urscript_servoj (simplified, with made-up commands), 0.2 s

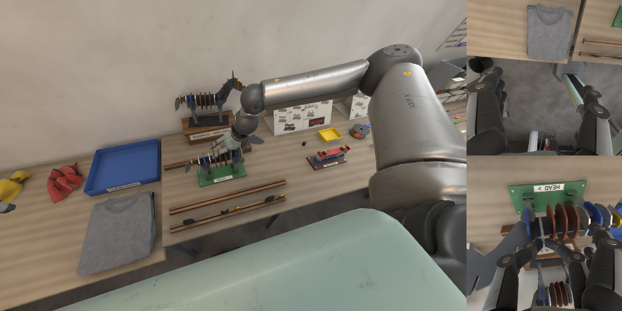R joints 100 38 -110 116 -61 -17 73, 543 -128 218, 34 13 -93, -4 99 12, 0, tips 0 -10 144, 23 78 145, 0 6 146, -23 77 145. L joints 14 135 -4 125 -72 42 -146, 340 446 460, 0 0 -100, 0 -100 0, 126, tips 0 76 145, 23 -74 147, 0 -74 147, -23 -74 147. Torso joints 887. Base. Head -16 53. Camera 125 -19 755, 57 -17 -80, -28 -96 0
right: servoj([1.7411, 0.6684, -1.9284, 2.0165, -1.0705, -0.2951, 1.2803])
right: rq_move(255)
right: set_thumb([0.000, -0.010, 0.144])
right: set_index([0.023, 0.078, 0.145])
right: set_middle([0.000, 0.006, 0.146])
right: set_ring([-0.023, 0.077, 0.145])
left: servoj([0.2502, 2.3546, -0.0773, 2.1789, -1.2512, 0.7377, -2.5435])
left: rq_move(0)
left: set_thumb([0.000, 0.076, 0.145])
left: set_index([0.023, -0.074, 0.147])
left: set_middle([0.000, -0.074, 0.147])
left: set_ring([-0.023, -0.074, 0.147])
set_torso([0.887])
set_base([0.000, 0.000, 0.0000])
set_head([-0.2814, 0.9307])

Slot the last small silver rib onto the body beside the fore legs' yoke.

right: servoj([1.7287, 0.6678, -1.9328, 2.0121, -1.0603, -0.3072, 1.2733])
right: set_thumb([0.000, 0.004, 0.138])
right: set_index([0.023, 0.078, 0.144])
right: set_middle([0.000, -0.015, 0.135])
set_base([0.000, 0.000, -0.0003])
set_head([-0.2788, 0.9303])
